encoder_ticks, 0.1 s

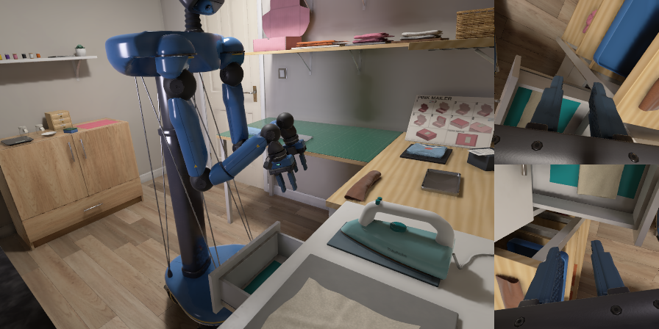R joints -22 0 128 -7 -111 -72, 437 -100 881, 31 0 -95, -95 -1 -31, 35. L joints -20 0 129 -7 -111 -73, 437 109 881, 31 0 -95, 95 1 31, 33. Torso joints 624. Base. Camera 695 -1102 1380, -37 86 -36, 93 37 -6
1798,2051,3507,1967,779,1228,35,1817,2044,3514,1972,780,1221,33,624,0,0,2048

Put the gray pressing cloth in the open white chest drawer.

1796,2050,3509,1966,779,1229,35,1817,2043,3517,1972,780,1221,33,624,2,34,2127
